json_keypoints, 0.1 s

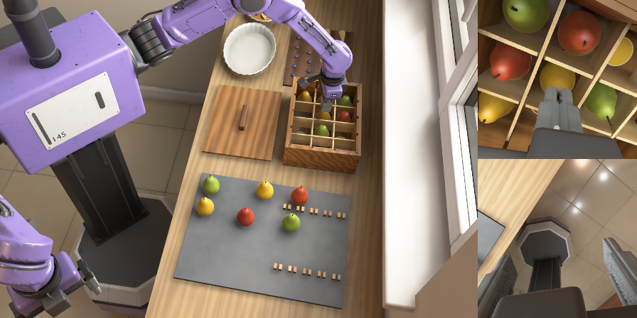R 553 -207 399, 0 0 -100, 0 -100 0, 94. L 327 654 91, 0 0 -100, 84 -54 0, 3. Base. Camera 929 -111 1205, -45 33 -83, 60 80 -1
{"right": {"points": [552.7, -207.4, 519.5, 552.7, -150.3, 399.5, 552.7, -264.3, 399.5]}, "left": {"points": [326.9, 653.1, 211.4, 337.4, 647.2, 91.5, 317.6, 659.8, 91.4]}, "base": [0.0, 0.0, 0.000]}

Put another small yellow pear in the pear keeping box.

{"right": {"points": [552.9, -207.1, 519.5, 552.9, -150.0, 399.5, 552.9, -264.0, 399.5]}, "left": {"points": [326.5, 652.7, 210.2, 344.8, 641.6, 90.3, 309.2, 664.3, 90.2]}}
